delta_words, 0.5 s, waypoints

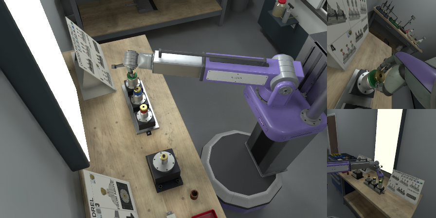R -172 1078 1004, 0 100 1, -10 -1 99, 31, tips 10 23 122, 25 68 122, 6 70 123, -7 28 64, -17 31 56. Base. Camera 2092, 0 82 58, 100 0 0

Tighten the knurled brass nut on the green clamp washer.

R right 2 up 13 ccw 6 open 15t503491500i499512501m500508500r500501505l500500504 B500500500
